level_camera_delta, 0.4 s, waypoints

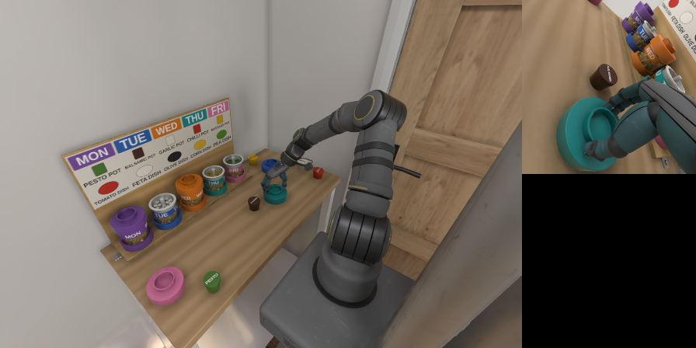R 45 566 697, 0 100 0, -96 0 -27, 49, tips 13 7 105, 18 67 106, 3 69 106. Base. Camera 1486, -1 58 82, 100 2 0

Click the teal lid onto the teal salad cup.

R496488500500499500479t502531493i499482496m500489497 B500500500
